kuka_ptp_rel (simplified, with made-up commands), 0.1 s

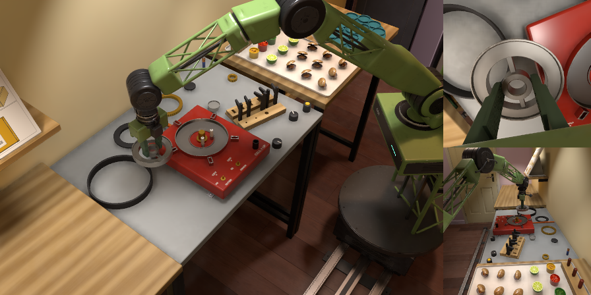R joints -14 49 69 0 61 60, 1010 239 920, 0 0 -100, -72 -69 0, 41. Torso joints 545. Base. Camera 847 1260 1998, -3 -69 -72, -100 5 0

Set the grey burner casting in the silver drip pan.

PTP_REL {A1 0.37, A2 -1.95, A3 3.64, A4 0.01, A5 -1.87, A6 -1.10}
GRIP(32.8)
